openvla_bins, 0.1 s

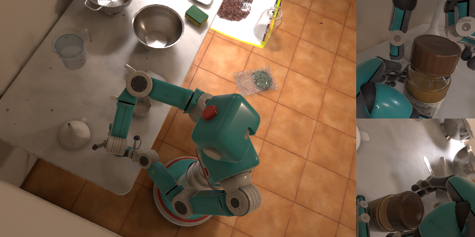R -232 59 1172, -13 35 93, -12 -94 33, 53, tips 10 0 82, 16 62 83, 4 62 83, -7 26 44, -14 26 39. L -239 79 1216, -43 -61 67, 90 -34 26, 62, tips 10 5 82, 14 -67 83, 3 -67 83, -8 -67 80, -19 -67 69. Camera 1235, 14 -35 -93

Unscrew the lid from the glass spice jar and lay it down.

128 128 128 128 128 128 210 128 128 128 128 128 128 128 128 128 128 128 128 128 128 128 128 128 128 128 128 128 250 128 128 128 128 128 128 128 128 128 128 128 128 128 128 128
